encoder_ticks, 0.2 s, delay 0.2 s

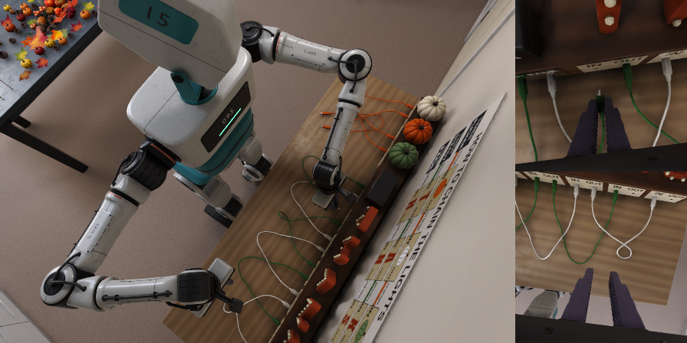R joints 128 80 -115 119 100 -95 39, 370 -371 231, 6 0 -100, 0 -100 0, 26. L joints 92 17 -114 94 74 -64 83, 502 50 40, 26 0 -97, 0 -100 0, 12. Torso joints 382. Base. Camera 493 -247 1123, -25 22 -94, 82 57 -9
3503,2956,744,3407,3185,964,2491,26,3094,2238,754,3116,2891,1316,2996,12,382,0,0,2048

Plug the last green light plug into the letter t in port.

3501,2957,743,3408,3183,966,2491,26,3083,2228,759,3047,2912,1333,2938,0,383,0,0,2048
